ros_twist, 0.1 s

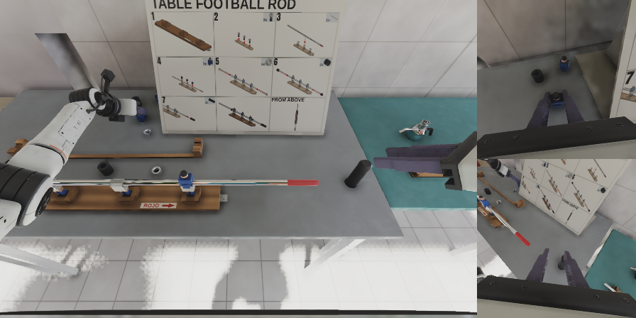R 432 -332 988, 58 40 -71, 57 -82 0, 38. L 775 377 837, 70 -5 -71, -6 -100 0, 31. Base. Head 0 52. Camera 145 0 1351, 62 0 -79, 0 -100 0

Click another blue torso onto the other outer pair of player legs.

right_twist: {linear: {x: 0.000, y: 0.000, z: 0.000}, angular: {x: 0.00, y: 0.00, z: 0.00}}
right_gripper: {position: 0.038}
left_twist: {linear: {x: 0.001, y: -0.002, z: 0.004}, angular: {x: 0.00, y: 0.00, z: 0.00}}
left_gripper: {position: 0.000}
cmd_vel: {linear: {x: 0.000, y: 0.000}, angular: {z: 0.00}}
head: {pan: 0.00, tilt: 0.00}
